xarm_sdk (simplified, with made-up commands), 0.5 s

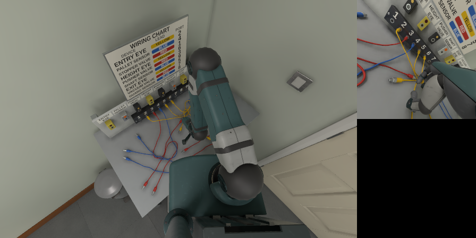R 415 107 63, 14 -9 -99, 90 43 8, 13, tips 17 27 107, 17 66 108, 6 43 75. Camera 5 172 941, 47 -1 -88, -2 -100 0
arm.set_servo_cartesian([415.0, 107.3, 63.4, 175.2, 8.1, 114.6])
arm.set_gripper_position(112)
arm.move_thumb(17.2, 27.3, 106.5)
arm.move_index(17.4, 66.4, 108.1)
arm.move_middle(6.3, 43.3, 74.8)

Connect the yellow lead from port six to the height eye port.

arm.set_servo_cartesian([428.7, 146.7, 22.5, 177.2, 14.0, 127.5])
arm.move_thumb(17.8, 27.7, 106.7)
arm.move_index(17.4, 66.5, 108.1)
arm.move_middle(6.3, 43.3, 73.8)
